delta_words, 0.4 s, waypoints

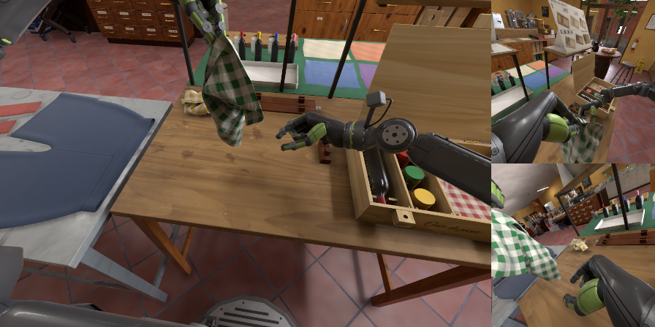R 92 361 373, -88 43 -19, -19 3 98, 12, tips 15 28 124, 15 67 125, 7 44 74, -10 40 66, -21 39 59. L -47 139 397, 45 74 -50, -75 0 -66, 0, tips 14 -38 126, 17 -52 126, 6 -45 63, -10 -43 56, -22 -42 51. Base. Head 8 50. Camera 530, 0 77 64, 100 0 0

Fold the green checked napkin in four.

R left 27 down 8 near 3 tipnear 1 ccw 6 tipleft 3t500500500i500500500m500500499r500500500l499500500 L right 2 down 4 near 16 cw 12t503477491i503521491m500500500r500500500l500500500 B500500500 E500500
